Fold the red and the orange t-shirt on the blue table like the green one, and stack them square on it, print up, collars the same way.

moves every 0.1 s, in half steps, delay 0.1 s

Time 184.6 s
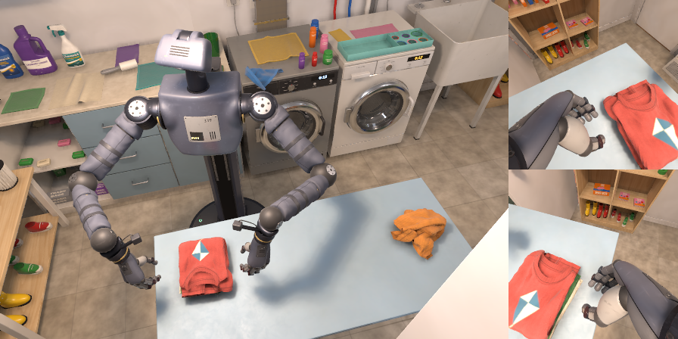C548 R400770379537582544517541410032t515523624i521571625m504571625r488572622l473573609e332732446 L475770388454582535497459591033t515477625i521429625m504429626r487429622l473426609e548741452

hold
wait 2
B500500499
B499500493
B498500485
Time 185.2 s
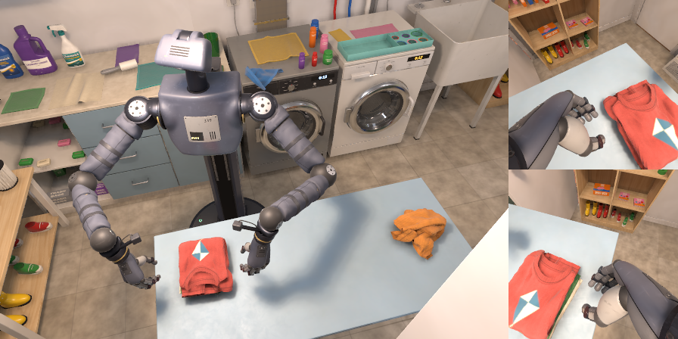C548 R399770380537582544517541410032t515523624i521571625m504571625r488572622l473573609e332732447 L475770387454582535497459591033t515477625i521429625m504429626r487429622l473426609e548741451

B498500476
B497500469
L496500501 B496500461
R498500500 B495500454
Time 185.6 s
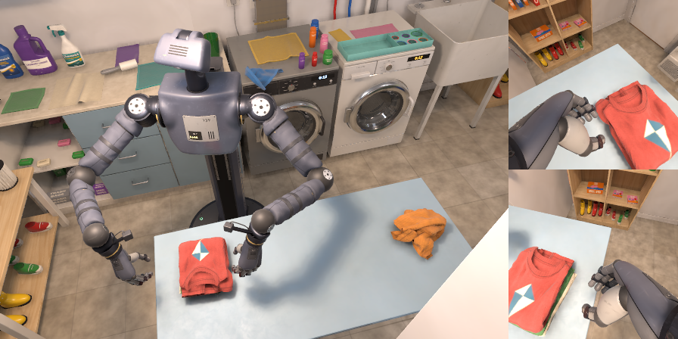C548 R389770384540582541510541409032t515523624i521571625m504571625r488572622l473573609e326732458 L464770386457582539504459591033t515477625i521429625m504429626r487429622l473426609e542741444

B494500448
B493500442
R499500502 B493500436
L498498500 B493500431
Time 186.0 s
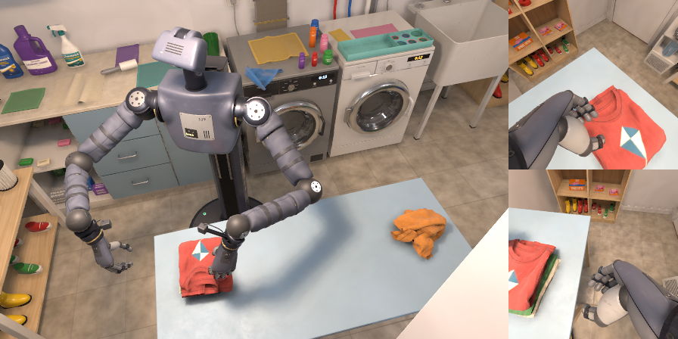C548 R371770395546582535497541409032t515523624i521571625m504571625r488572622l473573609e319732475 L446770387463582544517459590033t515477625i521429625m504429626r487429622l473426609e532741434

L498498500500502500500 B492501427
B492501423
R499498502 L500500502 B491501420
B491501418
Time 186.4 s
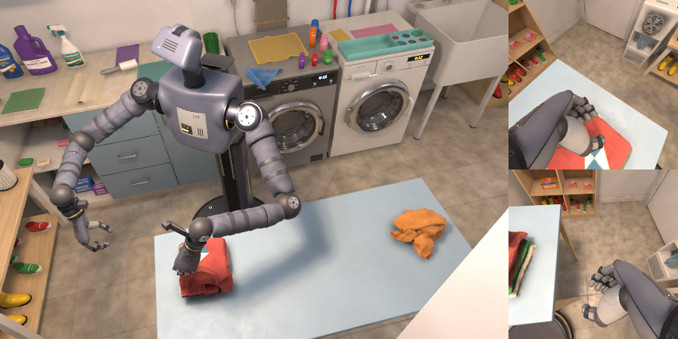C548 R346770416552582524478541411032t515523624i521571625m504571625r488572622l473573609e313732505 L417770392474581552537459583033t515477625i521429625m504429626r487429622l473426609e511741419

B491501417
B491501416
B491501416
B491501417
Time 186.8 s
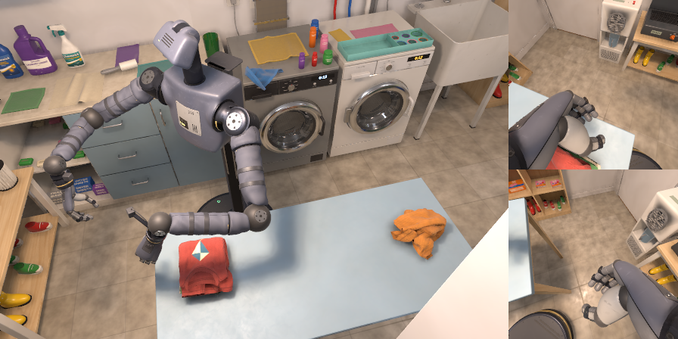C548 R323770447557582511457541420032t515523624i521571625m504571625r488572622l473573609e314731541 L387770406487582556556459572033t515477625i521429625m504429626r487429622l473426609e485741409

B491501419
B491501421
B492501424
R502500500 B492501429
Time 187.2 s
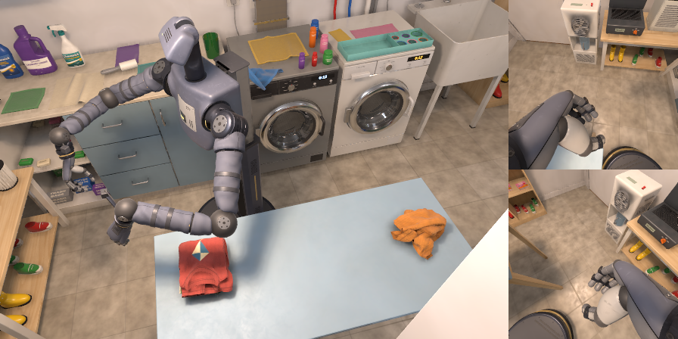C548 R310770482558582497438541433032t515523624i521571625m504571625r488572622l473573609e323731575 L361770426502582558572459556033t515477625i521429625m504429626r487429622l473426609e457741405

B493501434
B493501438
B494501444
R501500498 B495500450
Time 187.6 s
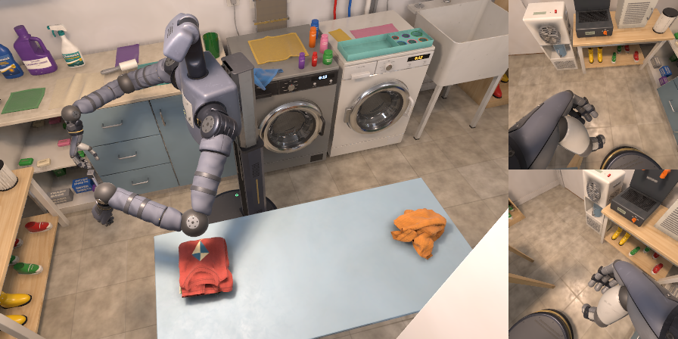C548 R305770512556582485426541447032t515523624i521571625m504571625r488572622l473573609e338732601 L344770447513582556582459540033t515477625i521429625m504429626r487429622l473426609e433741407

B496500457
L501500498 B496500464
L501500498 B497500471
L501500498 B498500479
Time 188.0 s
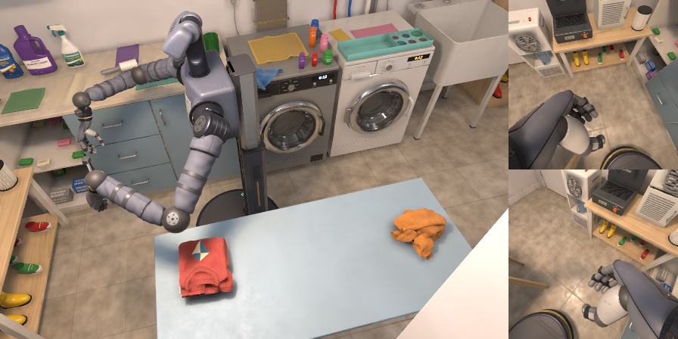C548 R306770532553582478419541457032t515523624i521571625m504571625r488572622l473573609e350732616 L335770463521582554587459529033t515477625i521429625m504429626r487429622l473426609e419741411

R500498498 B499500487
R499500496 L501500496500498500500 B499500495
B495500499
B486500501
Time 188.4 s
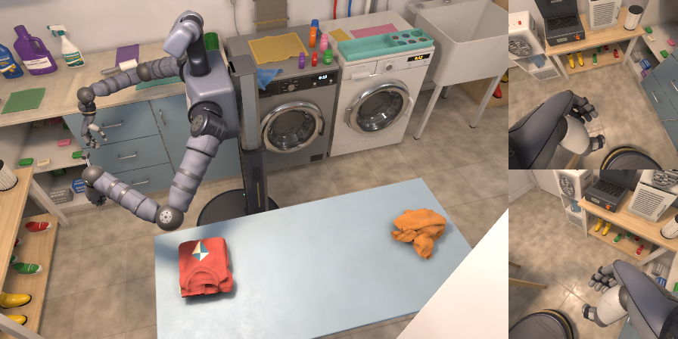C548 R306770539552582475418541461032t515523624i521571625m504571625r488572622l473573609e354732621 L333770468523582553588459526033t515477625i521429625m504429626r487429622l473426609e414741413

B475500501
B465500501
B456500501
B448500502
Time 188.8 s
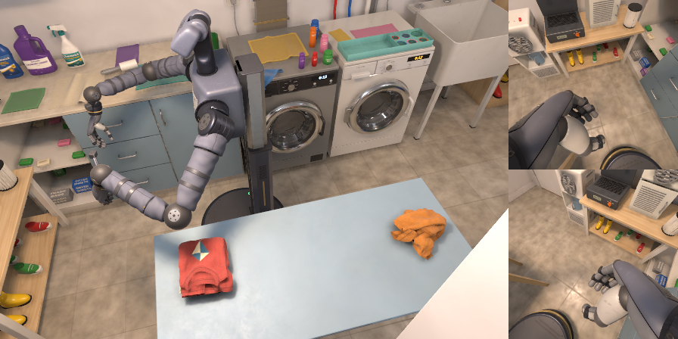C548 R318770541552582475418541461032t515523624i521571625m504571625r488572622l473573609e368732624 L345770471523582553587459526033t515477625i521429625m504429626r487429622l473426609e429741416

B442500502
B438500501
L502498501 B434500501
B432500501
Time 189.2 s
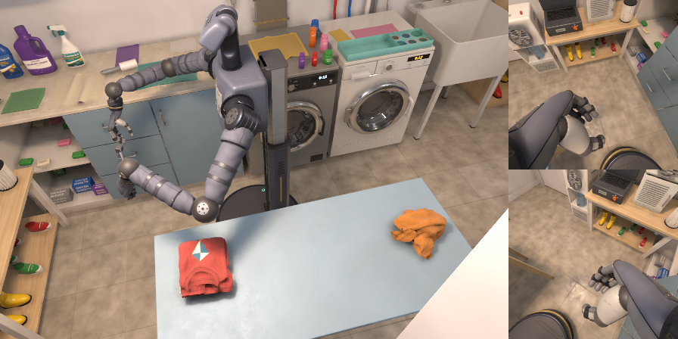C548 R339770546552582475418541461032t515523624i521571625m504571625r488572622l473573609e386732629 L366770476522582553587459526033t515477625i521429625m504429626r487429622l473426609e447741421

B432500501
B434500501
B437500501
B441500500
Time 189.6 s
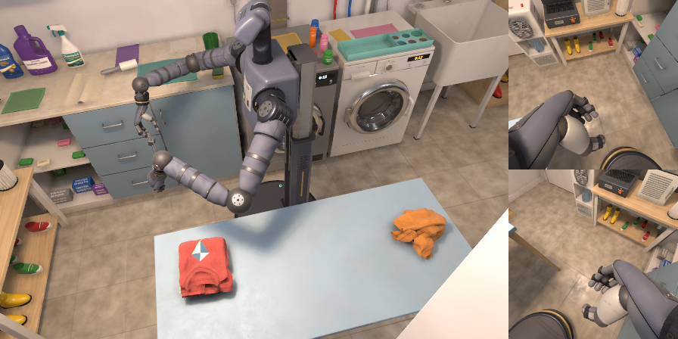C548 R368770553552582476418541460032t515523624i521571625m504571625r488572622l473573609e415732636 L395770483522582553587459526033t515477625i521429625m504429626r487429622l473426609e476741428

B447500500
B455500500
B464500501
B473500500
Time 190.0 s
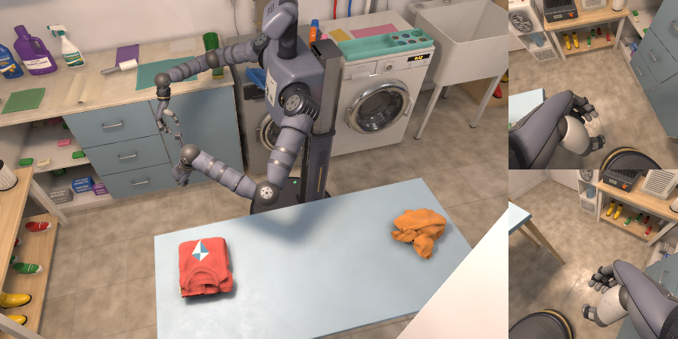C548 R391769559552582475418540460032t515523624i521571625m504571625r488572622l473573609e437732642 L418770489522582553588459526033t515477625i521429625m504429626r487429622l473426609e499741434

B483500500
B493500500
B499500503
B501500509
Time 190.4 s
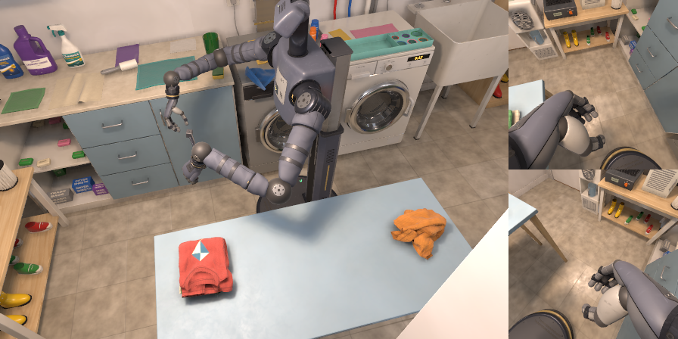C548 R399769561552582476418540460032t515523624i521571625m504571625r488572622l473573609e445732643 L426770490522582553587459527033t515477625i521429625m504429626r487429622l473426609e507741436

B501500516
B501500523
R503496497 B501500530
B502500537
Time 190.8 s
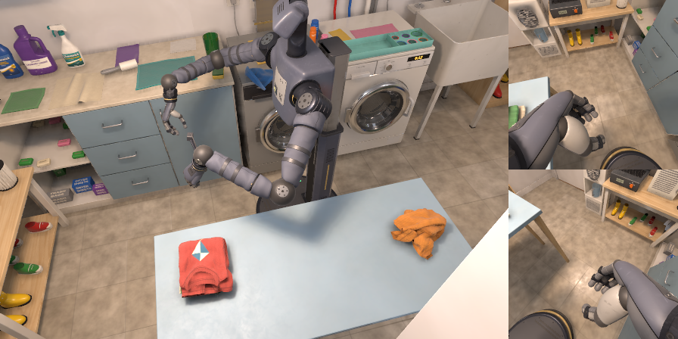C548 R397770554553582478420541457032t515523624i521571625m504571625r488572622l473573609e441732639 L428770485520582554586459530033t515477625i521429625m504429626r487429622l473426609e512741434

B502500543
R500502498 L500502498 B502500548
L501500498 B502500554
B503500559
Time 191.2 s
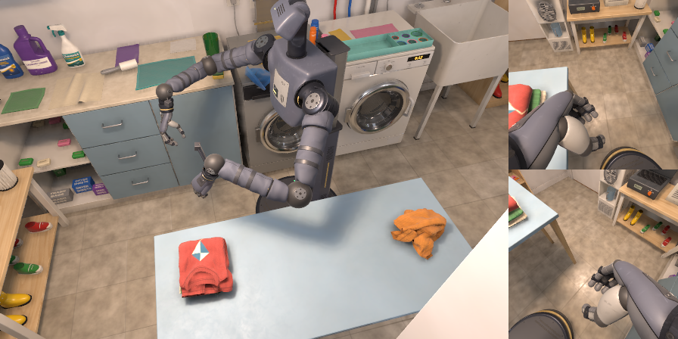C548 R398770535556582485426541447032t515523624i521571625m504571625r488572622l473573609e431732625 L437770471513582556582459541033t515477625i521429625m504429626r487429622l473426609e527741431

B503500564
R500500498 L502500500 B503500568
L502500500 B503500573
B503500576
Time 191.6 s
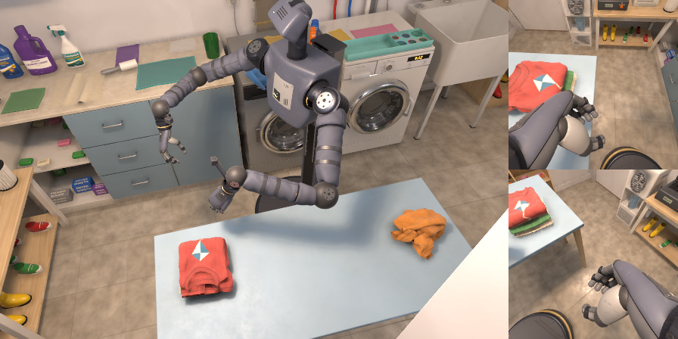C548 R404770508558582496437541434032t515523624i521571625m504571625r488572622l473573609e419732602 L455770452502582558572459555033t515477625i521429625m504429626r487429622l473426609e550741430

R502498500 B503500579
B503500581
B504500583
B504500584
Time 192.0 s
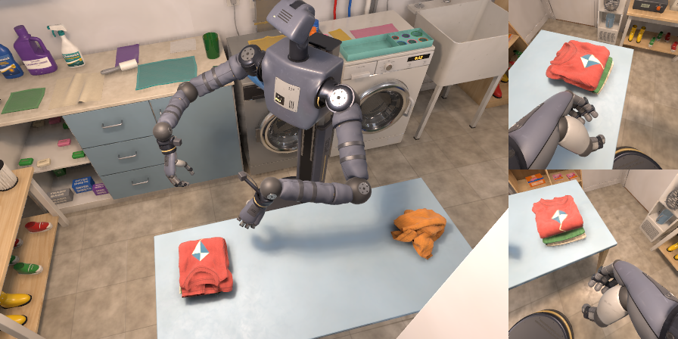C548 R419770476557582509454541421032t515523624i521571625m504571625r488572622l473573609e411732571 L481770433488582557557459571033t515477625i521429625m504429626r487429622l473426609e579741435

B504500585
B504500586
B504500585
B503500584
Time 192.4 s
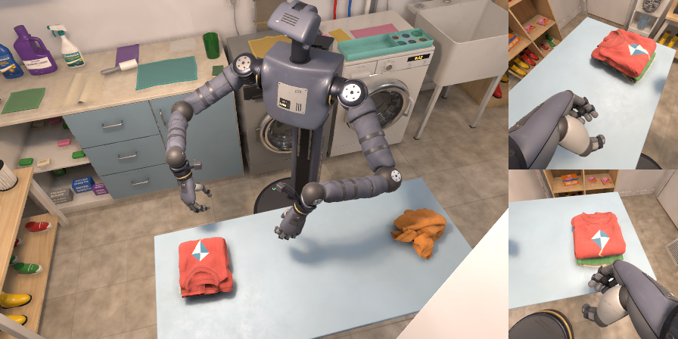C548 R442770446553582523476541412032t515523624i521571625m504571625r488572622l473573609e410732536 L513770421474582552538459583033t515477625i521429625m504429626r487429622l473426609e607741447

B503501583
B504501581
B504500577
B503500574
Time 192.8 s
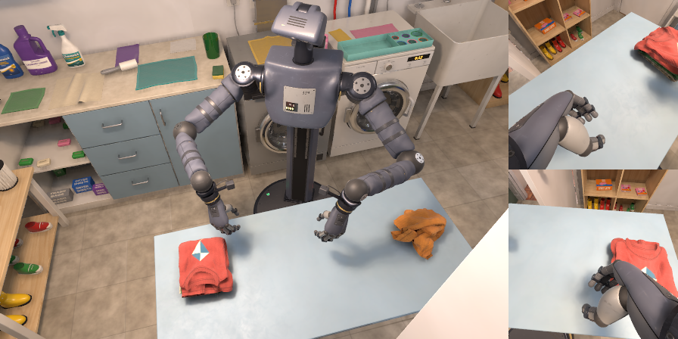C548 R471770424545582536498541409032t515523624i521571625m504571625r488572622l473573609e418732503 L546770417462582544516459590033t515477625i521429625m504429626r487429622l473426609e631741465

B503500571
B503500567
B503500561
B502500557
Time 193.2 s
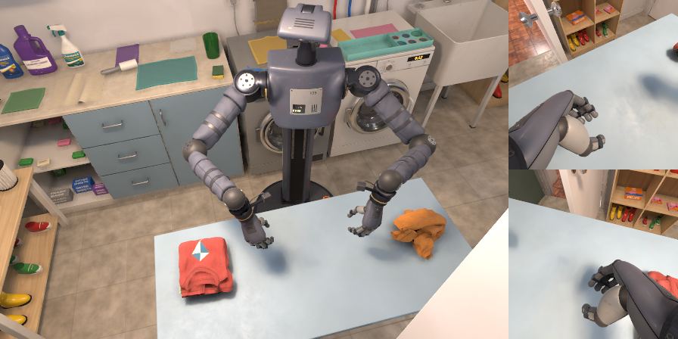C548 R500770411537582545518541410032t515523624i521571625m504571625r488572622l473573609e432732477 L575770421454582535496459591033t515477625i521429625m504429626r487429622l473426609e648741486

R498500500 B502500551
L498500500 B502500546
B502500539
R498500500 B502500533
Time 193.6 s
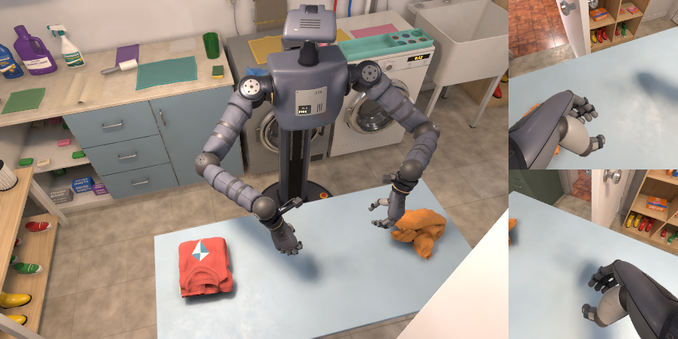C548 R523770406529582550532541414032t515523624i521571625m504571625r488572622l473573609e445732460 L595770427449582527482459589033t515477625i521429625m504429626r487429622l473426609e657741503

B501500527
L498498499 B501500520
B501500513
R496500501 B501500506
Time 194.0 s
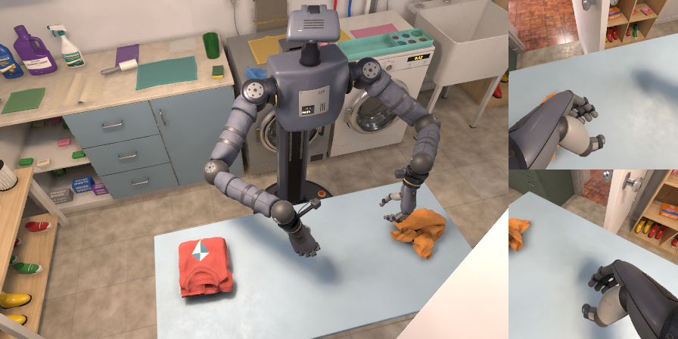C548 R536770405525582552539541418032t515523624i521571625m504571625r488572622l473573609e454732451 L606770432447582522474459588033t515477625i521429625m504429626r487429622l473426609e661741513

hold
L498500500
L498500500
hold
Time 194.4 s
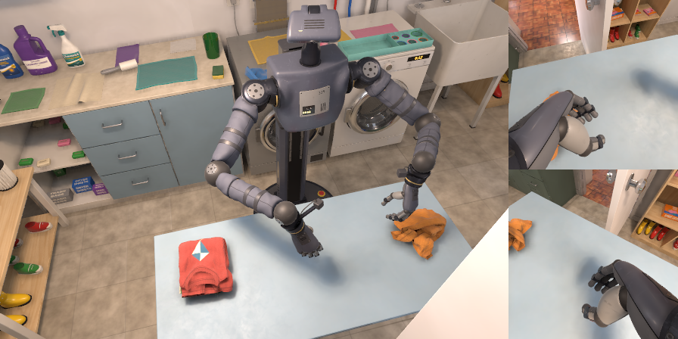C548 R536770404524582552540541418032t515523624i521571625m504571625r488572622l473573609e454732451 L607770432447582522473459587033t515477625i521429625m504429626r487429622l473426609e661741513

hold
R529500507492496502500t500496500i500503500m500503500r500503500l500503500 L525494516496506493500t500501500i500498500m500499500r500499500l500499500
R557500514483494504500t500495500i500505500m500505500r500504500l500505500 L550490535492514485500t500502500i500497500m500498500r500498500l500498500
R570498517479494507500t500495500r500504500l500505500 L562488542490516484500r500498500
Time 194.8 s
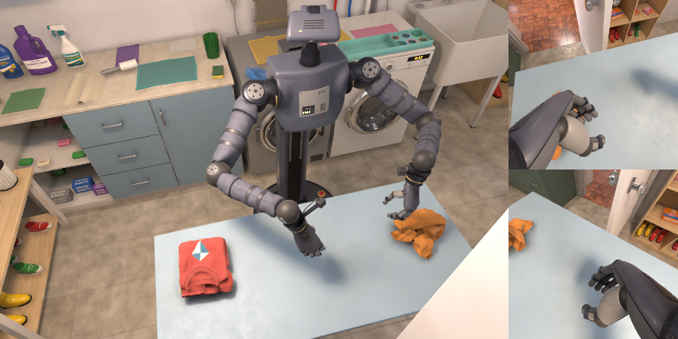C548 R542770405522585548541536417038t515520624i521573625m504574625r488574622l473576609e457732450 L612769435452585522476463590035t515478625i521428625m504428626r487428622l473425609e664739517

R570500517481494507500t500496500i500504500m500504500r500504500l500504500 L562488542490516486500t500503500i500498500m500498500r500498500l500498500
R568502516481494505500t500496500i500503500m500503500r500504500l500503500 L559490539492514485500t500502500
R564506515483496504500t500496500i499504500m500504500r500504500l500504500 L555490538492514484500t500502500i500499500r500498500l500498500
R564506515483496504500t500496500r500503500 L553490536490514484500m500499500
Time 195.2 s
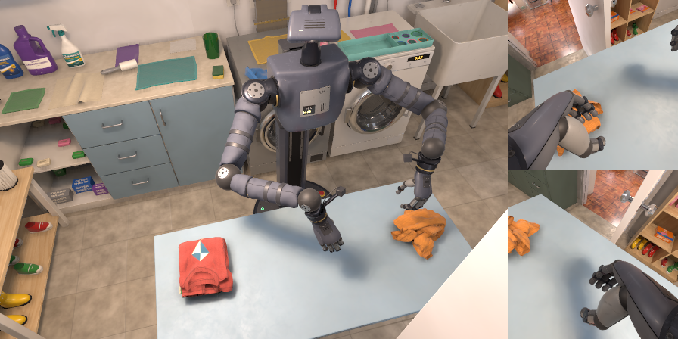C548 R556771409516592536543526414048t514516624i521578625m504578625r487579622l473581609e466734447 L625767444465591521482472594040t515480625i521426625m504426626r487425622l472423609e671734529

R564506517483496506500t501496500i500504500m500503500r500503500l500503500 L553490536490512486500t500502500i500499500m500499500r500498500
R564506517483498506500m500503500r500503500l500503500 L553490536491512488500i500499500m500499500r500499500l500499500
R562508517485498506500t500497500i500503500m500503500r500503500l500503500 L550492535491512488500i500498500m500498500r500499500l500499500
R560510516486498503500t500497500i500503500m500503500r500503500l500503500e549498492 L546492534493510487500l500499500
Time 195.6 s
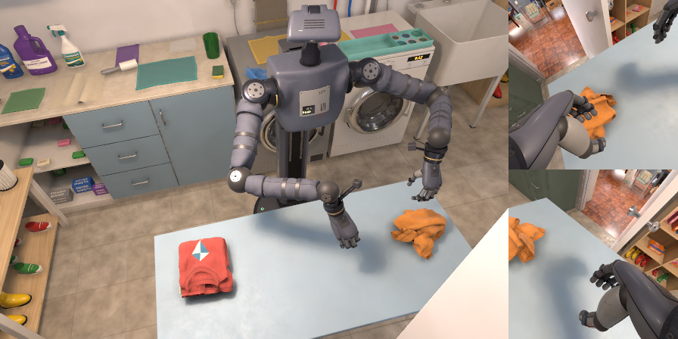C548 R568772411512596526544519412055t515512624i521582625m504582625r487582622l472585609e474735445 L636765450475595517488479597042t515482625i521425625m504425626r487424622l472422609e675728538

R559508514486498503500t500497500i500503500m500503500r500503500l500503500 L545492530493510487500t500501500r500499500l500498500
R559508514489498505500 L543492530491510490500i500499500r500499500
R560510516489500505500t500497500i500502500m500503500r500502500 L542494528491508490500t500502500i500499500m500499500r500498500
R560512516489500505500i500502500m500502500l500501500 L540492527491508490500r500499500
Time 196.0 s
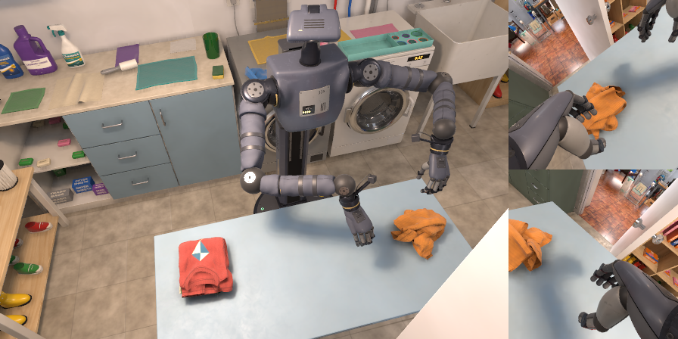C548 R581774414508598518545512411061t515509624i521585625m504585625r487586622l472588609e486734444 L646764457484598512493487599044t515483625i521423625m504423626r487423622l472420609e678719550

R562514515489500505500t500497500i500503500m500502500r500502500 L536494526494508491500i500499500r500499500l500499500
R562516515491500504500i500502500l500501500 L535494524494506491500
R564518517490500502500t500498500i500502500m500502500r500503500l500502500 L533494523494506491500t500501500i500499500m500499500r500499500l500499500
R565522519491500504500 L530494521492506494500
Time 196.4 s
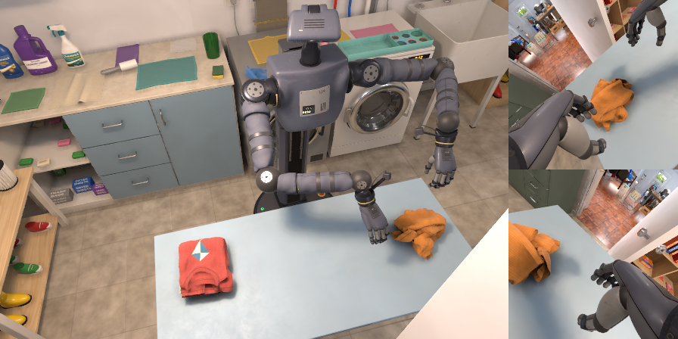C548 R595778417505599510544507411066t515506624i521588625m504587625r487588622l472590609e499735445 L654763462492599508498492600047t515484625i521422625m504422626r487422622l472419609e679709559

R565524519491502504500t500498500i500502500m500502500l500502499e567498514 L528496520494504493500i500499500r500499500l500499500
R562524517491502504500l500502499e566490514 L525496518495504495500
R557524514492502502500m500502500r500501500l500503499e561480511 L520496515495504495500t501501500m500499500r500499500
R551526514494502501500m500501500e556474510 L520496513497504495500
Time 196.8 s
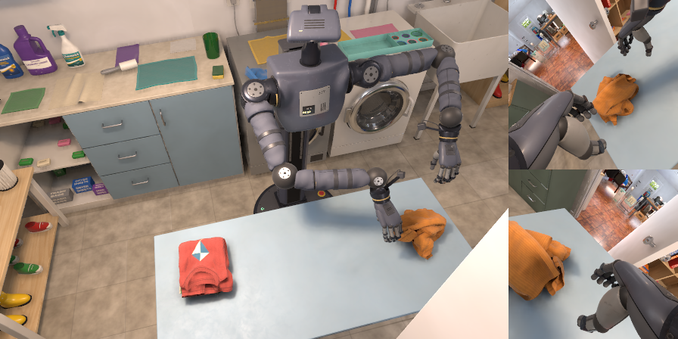C548 R608783421501600504544503410070t515504624i521589625m504589625r487589622l473589609e514735448 L660762466496600503502497600048t514485625i521421625m504422626r487421622l472419609e679698565

R544526511494502501500e551478512 L516498513497502497500
R537524509496502501500e544492518 L513498509497502497500
R529526507498502500500e536504520 L510498508
R520528505498502500500 L507498504498502499500
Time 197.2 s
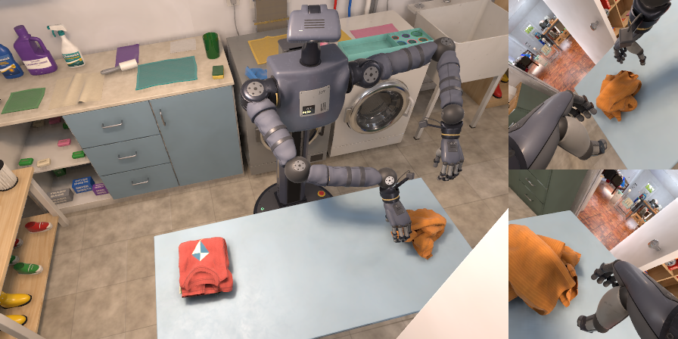C548 R617789423500600501542501409071t515504624i521590625m504590625r487590622l472592608e525731451 L663761468500600501504499600049t515485625i521421625m504421626r487420622l472419609e678692568

R514528505 L503500503
R511528503500502500500 L500500502
R509528502500504500500
R509528504
